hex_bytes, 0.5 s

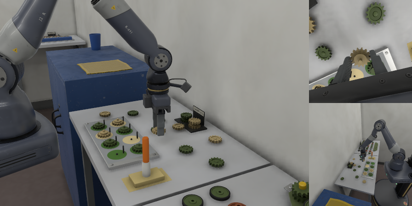R 8 413 859, 0 100 0, 23 0 -97, 42. Base. Camera 1275, 0 36 93, 100 1 0

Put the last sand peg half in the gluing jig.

4445FF84F7FF80D860B3C800800800
